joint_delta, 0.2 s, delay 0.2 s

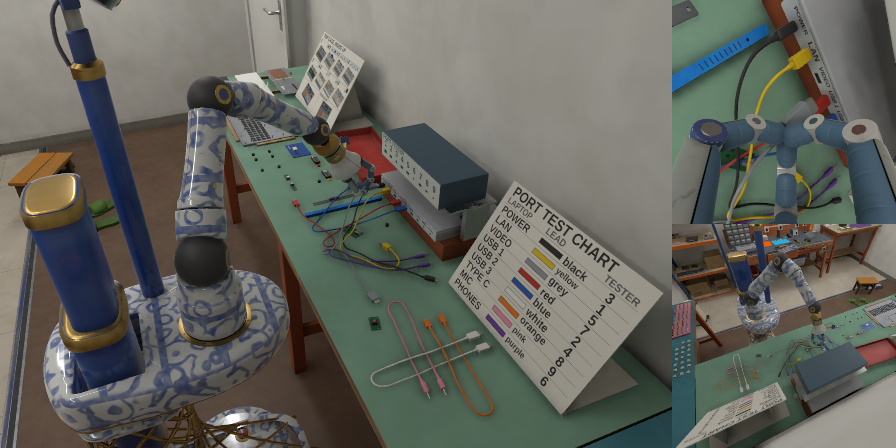R joints -72 38 -42 101 6 22 95, 554 314 909, 56 2 -83, 44 -85 28, 0, tips 0 -7 134, 6 4 131, -7 7 134. Torso joints 474. Base. Camera 26 -916 1722, 27 77 -57, 94 -35 -3

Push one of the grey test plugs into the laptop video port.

R564559542456544470512506t500515488i485491487m519486481
